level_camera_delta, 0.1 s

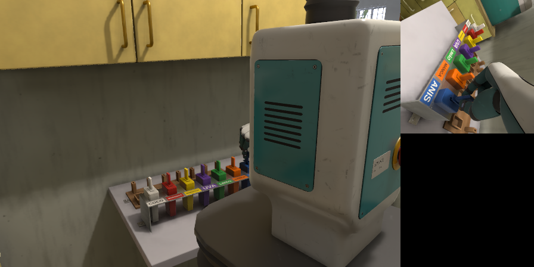R 155 373 972, -23 93 27, -88 -9 -46, 0, tips 14 38 124, 16 55 125, 7 45 63, -10 43 56, -22 42 51. Base. Camera 517, -1 28 96, 100 3 0

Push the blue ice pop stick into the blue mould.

R500517500500500500500t502513495i502487495m500500500r500500500l500500500 B500500500
